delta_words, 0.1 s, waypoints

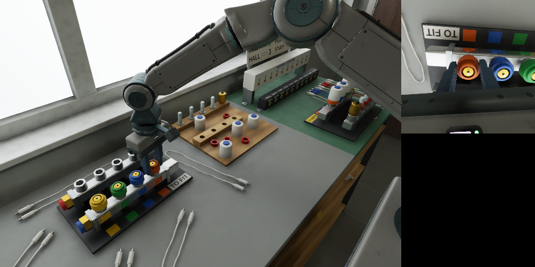R -132 479 524, 0 100 0, -55 0 -83, 36. Base. Camera 571, 0 58 82, 100 0 0

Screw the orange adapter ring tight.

R right 0 close 5 B500500500
